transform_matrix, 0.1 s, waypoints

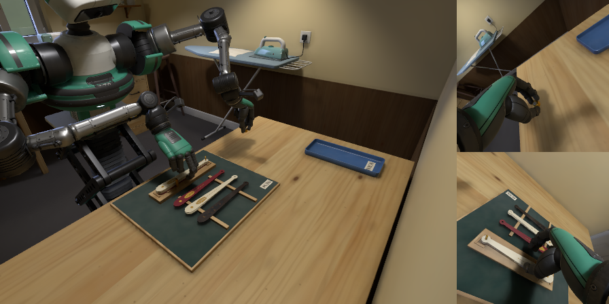R 484 3 59, 0 2 -100, 100 0 0, 33, tips 15 23 125, 24 71 126, 7 71 125, -9 40 65, -22 39 59. L 490 305 87, 0 2 -100, 14 -99 -2, 11, tips 15 -33 124, 24 -59 125, 6 -59 125, -10 -41 61, -21 -40 56. Base. Camera 981 -398 508, -54 66 -52, 78 63 -1
right matrix: 0.000 1.000 0.001 0.484 1.000 0.000 0.016 0.003 0.016 0.001 -1.000 0.059; gripper: 0.033; thumb: 0.015 0.023 0.125; index: 0.024 0.071 0.126; middle: 0.007 0.071 0.125; ring: -0.009 0.040 0.065; little: -0.022 0.039 0.059
left matrix: 0.990 0.140 0.000 0.490 0.140 -0.990 0.018 0.305 0.003 -0.018 -1.000 0.087; gripper: 0.011; thumb: 0.015 -0.033 0.124; index: 0.024 -0.059 0.125; middle: 0.006 -0.059 0.125; ring: -0.010 -0.041 0.061; little: -0.021 -0.040 0.056
base: 0.000 0.000 0.000

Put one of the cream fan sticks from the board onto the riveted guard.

right matrix: 0.006 1.000 -0.001 0.555 1.000 -0.006 0.018 0.004 0.018 -0.001 -1.000 0.062; little: -0.022 0.039 0.060
left matrix: 0.991 0.132 0.004 0.490 0.132 -0.991 0.019 0.305 0.006 -0.019 -1.000 0.086; gripper: 0.000; thumb: 0.015 -0.036 0.124; index: 0.023 -0.056 0.125; middle: 0.006 -0.058 0.125; little: -0.021 -0.040 0.055
base: 0.000 0.001 0.000
